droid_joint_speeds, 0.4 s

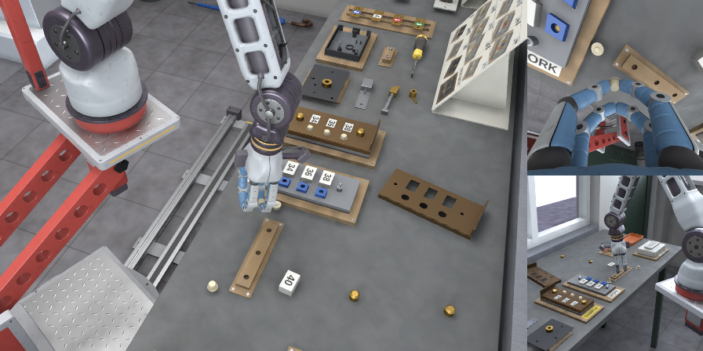R joints 75 32 128 -15 27 60, 331 -387 70, -15 8 -99, -51 -86 0, 10, tips 18 -13 146, 18 13 147, -18 6 144, -18 -5 144. Torso joints 459. Base. Camera -115 -864 830, 49 49 -72, 71 -70 1

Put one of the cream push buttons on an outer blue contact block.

[-0.48, 0.03, -0.02, -0.10, -0.03, -0.25, 1.00, 0.000, 0.000, 0.000, 0.000, 0.000, 0.000, 0.000, 0.000, 0.000, 0.000, 0.000, 0.000, 0.000, 0.000, 0.000, 0.000]
